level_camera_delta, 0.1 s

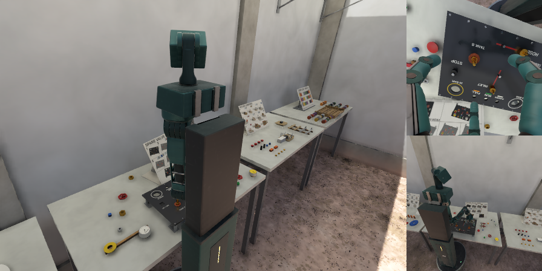R 32 719 1054, 2 100 0, -85 2 -53, 131, tips 0 -73 153, 64 37 153, -65 37 153. Base. Camera 899, 2 42 91, 100 -4 0

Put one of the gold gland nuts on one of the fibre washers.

R494461504497497479483t500506500i490494500m510494500 B500500500
